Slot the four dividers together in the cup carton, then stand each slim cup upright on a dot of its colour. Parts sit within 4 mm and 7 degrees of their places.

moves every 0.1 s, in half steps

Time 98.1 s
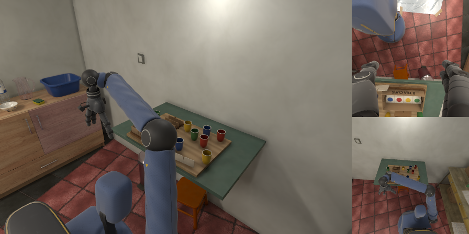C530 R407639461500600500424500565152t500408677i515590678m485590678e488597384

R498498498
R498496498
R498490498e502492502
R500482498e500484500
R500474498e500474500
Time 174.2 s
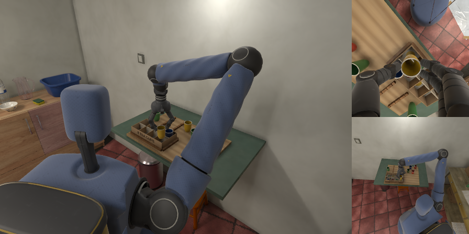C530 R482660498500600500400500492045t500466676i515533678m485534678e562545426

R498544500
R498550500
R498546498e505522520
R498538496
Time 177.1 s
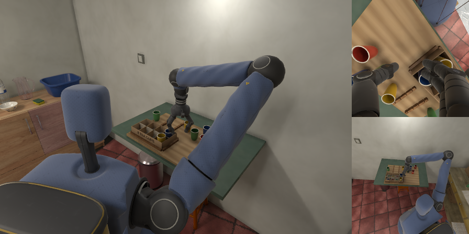C530 R512665498499600500400499492057t500459677i515539678m485539678e578550416

R608494499e549514455
R610494499e547516457
R608494499e541516460
R602496500e536514464
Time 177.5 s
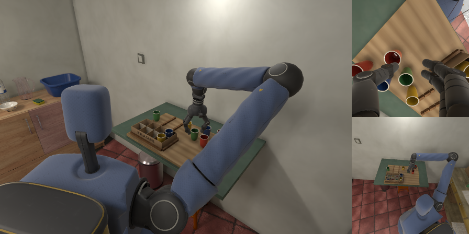C530 R536664498499600500400499491057t500459677i515539678m485539678e589553405

R584502501
R562510500
R532514500
R510516499
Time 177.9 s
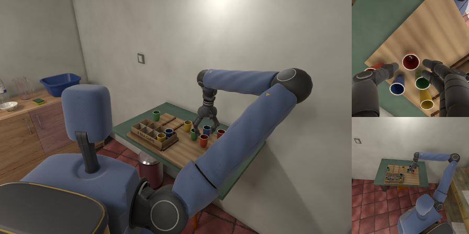C530 R548667498499600500400499492057t500459677i515539678m485539678e594556401

R498510498
hold
hold
hold
hold
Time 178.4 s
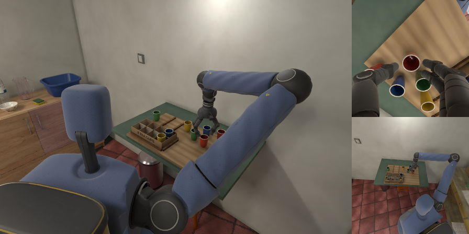C530 R548668498500600500400500492057t500459677i515539678m485539678e594557401

R496512496
R496526494
R496528494e503512510
R496520496e499508510
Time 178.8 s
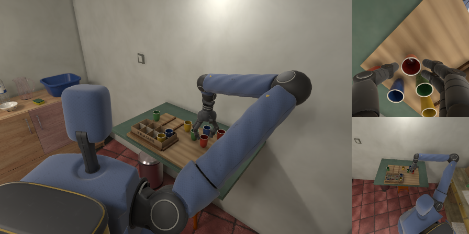C530 R548673498500600500400500492057t500459677i515539678m485539678e595558402

R496510498e502508508
R498502498500500500500e504508504
Re502506504
hold
Rt500504500i500496500m500496500
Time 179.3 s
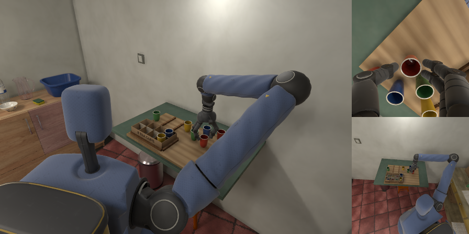C530 R548674497500600500400500492057t500459677i515539678m485539678e595559403

Rt500505500m500495500
Rt500505500i500495500m500495500
Rt500505500i500495500m500495500
Rt500501500m500499500
Ri500501500
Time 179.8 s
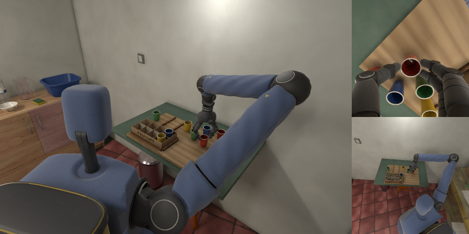C530 R548674497500600500400500492048t500464677i515534678m485535678e595559403

Rt500505498i500498499m500496499
Rt500510498i500494499m500493499
R496494498t500513497i500491498m500490498
R496482498
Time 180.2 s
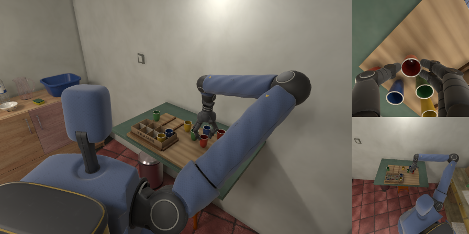C530 R547674497500600500400500492045t500466676i515533678m485534678e595559403

R496464500i500491498m500490498
R492434502
R480412505e470462492
R453412515
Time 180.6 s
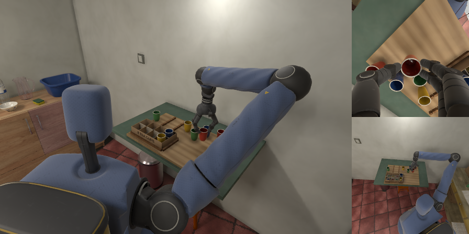C530 R546662498500600500400500492045t500466676i515533678m485534678e592554400

R426430524
R408460530e443474549
R400480536e440482556
R396490536e442490561
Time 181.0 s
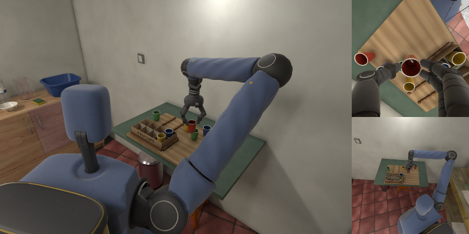C530 R528653505500600500400500492045t500466676i515533678m485534678e580547409

R396492534e444494561
R396492534e442496561
R396494534e440500560
R396494536e436500558
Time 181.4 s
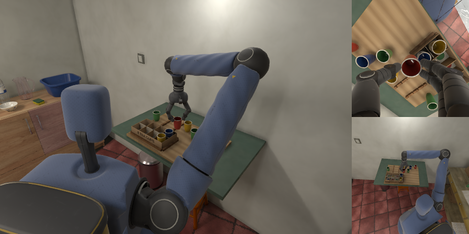C530 R507652513501600499400501492045t500466676i515533678m485534678e566545422

R396494534e434502556
R400496532e435504554
R406500530e439508550
R431516522
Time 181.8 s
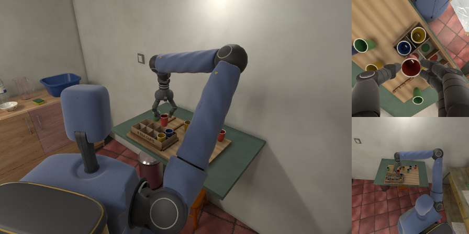C530 R484652521501600499400501492045t500466676i515533678m485534678e551544433

R455530513
R480532505
R492524500
R498508498
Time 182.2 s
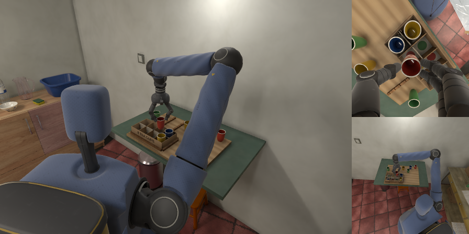C530 R480658522500600500400500492045t500466676i515533678m485534678e549548438

hold
hold
hold
hold
R498512498
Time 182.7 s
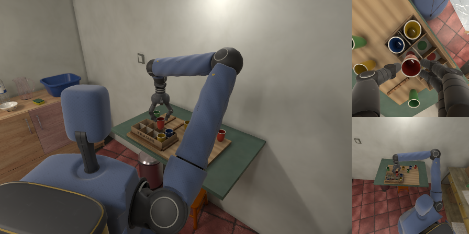C530 R480658522500600500400500492045t500466676i515533678m485534678e549548438

R500526498
R500542498
R498548500e507524520
R498548498e505522520
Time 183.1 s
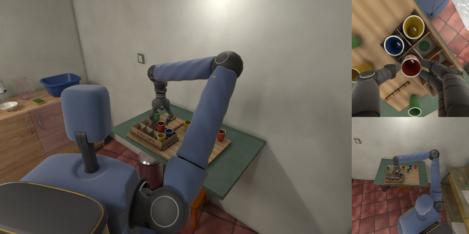C530 R481667522500600500400500492045t500466676i515533678m485534678e551552441

R496538498
R498524498
R498512498
hold
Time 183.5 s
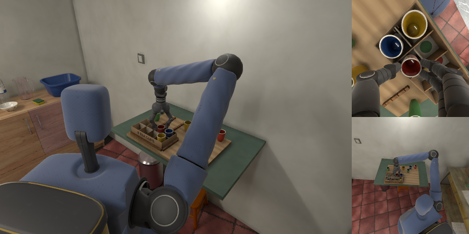C530 R481673522500600500400500492045t500466676i515533678m485534678e552555443

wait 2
Rt500508498i500493499m500492498
R498498498t500503500i500498500m500497500
Rt500499500i500501500m500501500
Rt500498500i500502500m500502500
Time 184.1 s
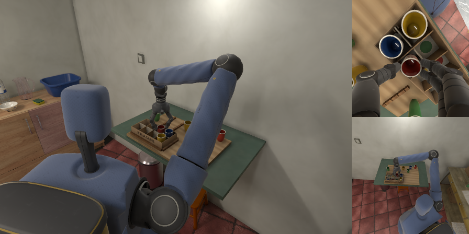C530 R481673522500600500400500492048t500464677i515534678m485535678e552555443

Rt500497500i500503500m500504500
Rt500496500i500504500m500504500
Rt500496500i500504500
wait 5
R498482500
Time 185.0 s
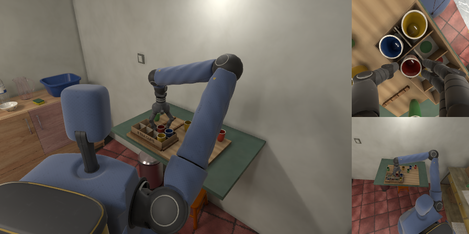C530 R481673522500600500400500492057t500460677i515539678m485539678e552555444

R504468502
R531458512
R563460524
R586472533e521494481
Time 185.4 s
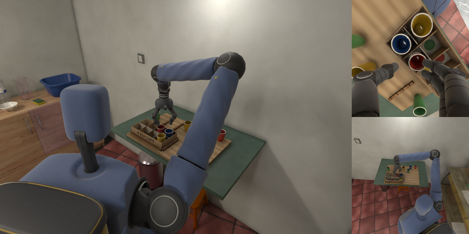C530 R488666525500600500400500492057t500460677i515539678m485539678e554553440

R594486538e519500487
R596494540e520506493
R594494540
R592496536
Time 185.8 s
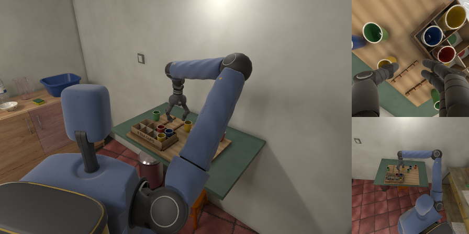C530 R508664534499600499400499492057t500459677i515539678m485539678e559553437

R586498533
R571504526
R551510519
R525516510
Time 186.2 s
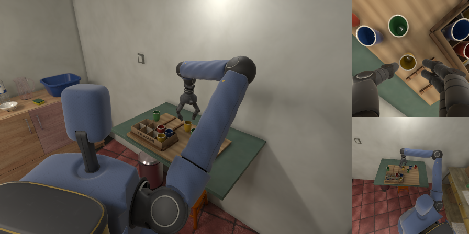C530 R523665539499600499400499492057t500459677i515539678m485539678e563556437

R506514502
R498508498
R496500498
hold
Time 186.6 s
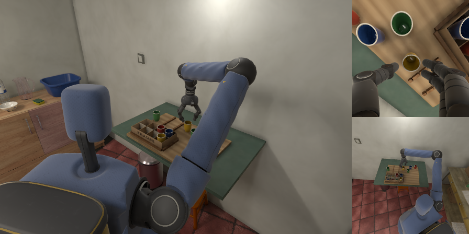C530 R525668540500600500400500492057t500459677i515539678m485539678e563557438

hold
hold
R496512496
R496526494
R496528494
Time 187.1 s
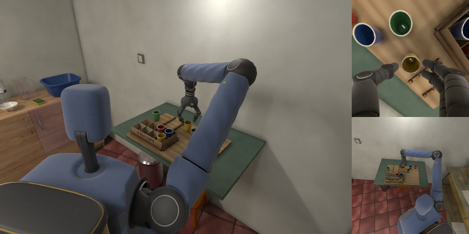C530 R525670540500600500400500492057t500459677i515539678m485539678e564559438

R496520496500498500500
hold
R498500498
hold
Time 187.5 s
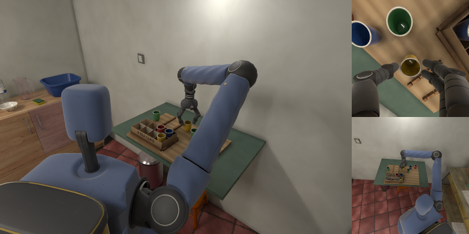C530 R525674539500600500400500491057t500459677i515539678m485539678e565560439

hold
Rt500505500i500495500m500495500
hold
Rt500505500i500495500m500495500
Rt500505500i500495500m500495500
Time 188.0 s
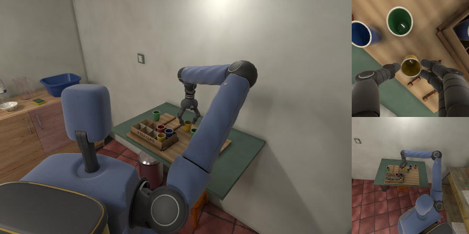C530 R525674539500600500400500491047t500464677i515534678m485534678e565560439

Rt500501500i500495500m500494500
Rt500502499i500499499m500498499
Rt500507498i500496499m500496498
Rt500513497i500494499m500493498
R496486498t500513497i500492498m500491498
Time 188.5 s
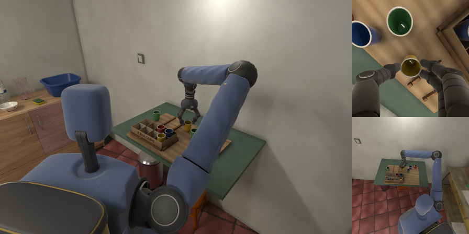C530 R525674539500600500400500491045t500466676i515533678m485533678e565560439

R496470498i500491498
R486444497t500512497m500490498
R468420496
R440416492
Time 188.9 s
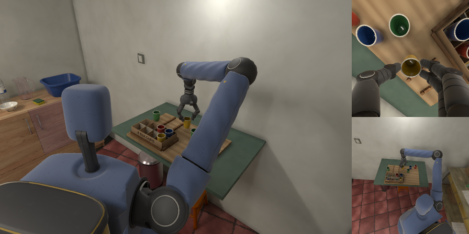C530 R523664539500600500400500491045t500466676i515533678m485533678e563556437

R410432490
R395458487e445480517
R385476487e445486521
R383484485e446494525
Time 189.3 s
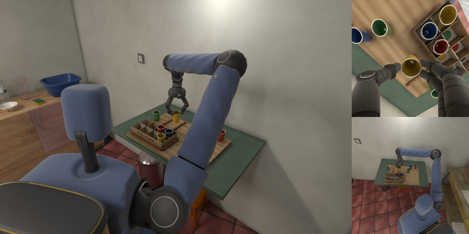C530 R502654537501600500400501491045t500466676i515533678m485533678e552550439

R383486485e446498527
R383484485e444498527
R385484485e444498525
R403498486e454504525
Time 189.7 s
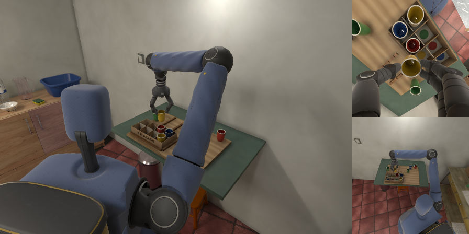C530 R477651534501600500400501491045t500466676i515533678m485533678e539548443

R429520490e470516528
R456530493e488522525
R482528497e501520518
R494516498
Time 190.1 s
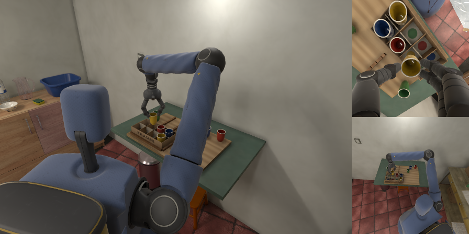C530 R467657533501600500400501491044t500466676i515533678m485533678e535551447

R498506498
hold
hold
hold
hold
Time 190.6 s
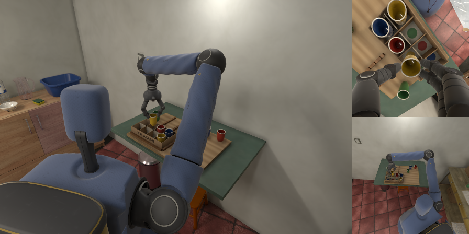C530 R467658533500600500400500491044t500466676i515533678m485533678e536551448

R498510500
R498526500
R498544500
R498554500
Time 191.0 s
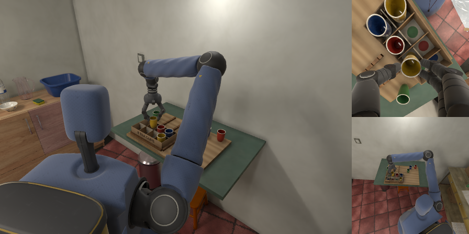C530 R467665534500600500400500491044t500466676i515533678m485533678e537554450

R496550500
R496538498e505522516
R496524498e503514510
R498514498e502510508
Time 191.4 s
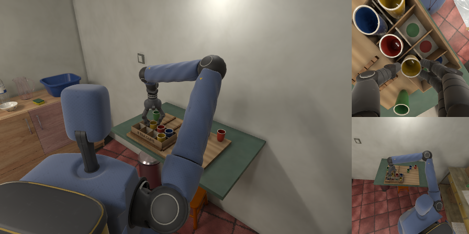C530 R467673534500600500400500491044t500466676i515533678m485533678e538559453

hold
R498500498
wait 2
Rt500506499i500495499m500495499
Rt500501500i500499500m500499500
Rt500499500i500502500m500502500
Rt500497500i500503500m500503500
Rt500496500i500504500m500504500
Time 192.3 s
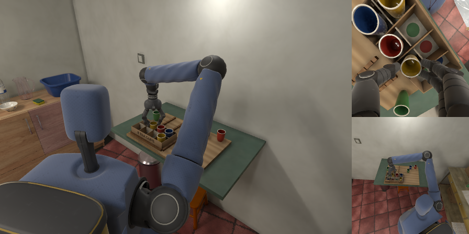C530 R467674534500600500400500491049t500464677i515535678m485535678e538559453

Rt500495500i500505500m500504500
hold
Ri500502500
hold
hold
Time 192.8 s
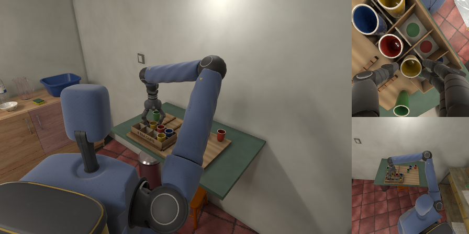C530 R467674534500600500400500491057t500459677i515539678m485539678e538559454

R498480500
R498464508
R497456542
R499460578
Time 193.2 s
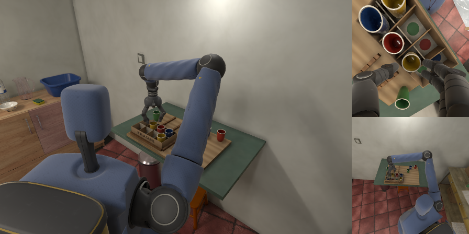C530 R467668537500600500400500491057t500459677i515539678m485539678e536557453

R500474604e422514535
R497488612e411526543
R499494612e407536546
R499496606e405542546
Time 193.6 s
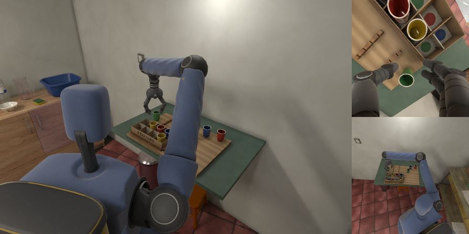C530 R468665561500600499400500491057t500459677i515539678m485539678e518562461

R501502586e417544541
R498508564e436544534
R500516536e466536524
R499516514e489524513
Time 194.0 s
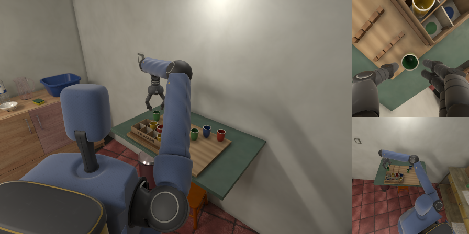C530 R468666575500600499400500491057t500459677i515539678m485539678e504569468

R500512500502502500500
hold
hold
hold
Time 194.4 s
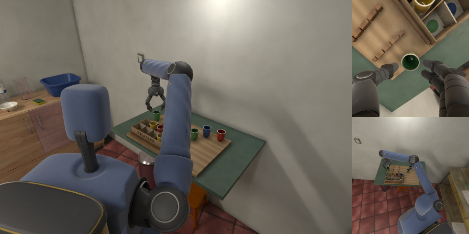C530 R468668575500600500400500492057t500459677i515539678m485539678e505570468

hold
R498512492
R501526488
R501528490
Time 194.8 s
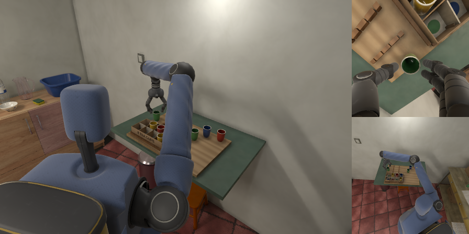C530 R469672574500600500400500492057t500459677i515539678m485539678e508571469

R498520496
R496510498
hold
hold
hold
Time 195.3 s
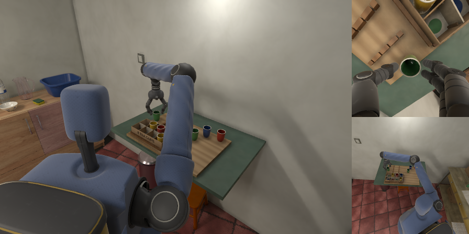C530 R468674574500600500400500492057t500459677i515539678m485539678e509572469

Rt500505500i500495500m500495500
hold
Rt500505500i500495500m500495500
R498498498t500505500i500495500m500495500
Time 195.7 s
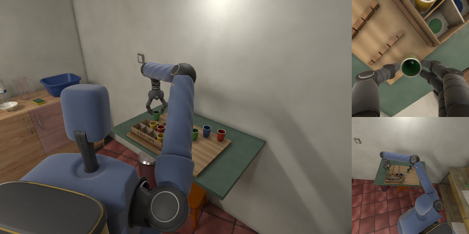C530 R469674574500600500400500492047t500464677i515534678m485534678e509572469

Rt500501500i500495500m500499500
Rt500501500i500499500
Rt500506498i500497499m500496499
Rt500511497i500494498m500492498
Rt500513497i500492498m500490498
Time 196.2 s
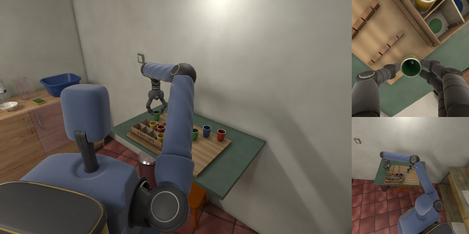C530 R469674574500600500400500492046t500465676i515533678m485534678e509572469

Ri500492498
R498488498i500491498
R498472498
R493448490
R486422475
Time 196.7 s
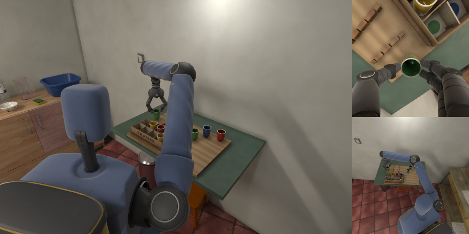C530 R468669574500600500400500492045t500466676i515533678m485534678e508569468

R475416452500500498500
R463432426e512448463
R454458409e528454464
R452476405e536466468
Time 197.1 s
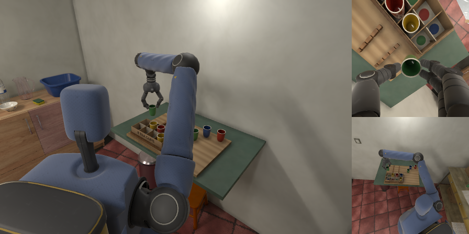C530 R461655560501600501400501492045t500466676i515533678m485534678e512557459

R455492413e533480478
R464504430e527492488
R475510454
R485516477
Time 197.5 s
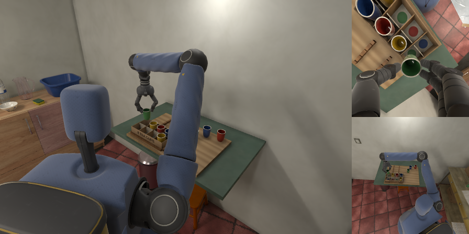C530 R454656545501600501400501492045t500466676i515533678m485534678e519554455

R495514492
R498508498
R498500498
hold
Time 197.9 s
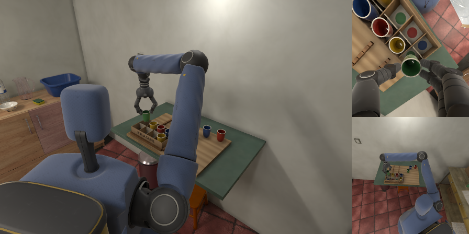C530 R454658545501600500400501492045t500466676i515533678m485534678e520555456

hold
hold
R498512498
R498528498
R498544498
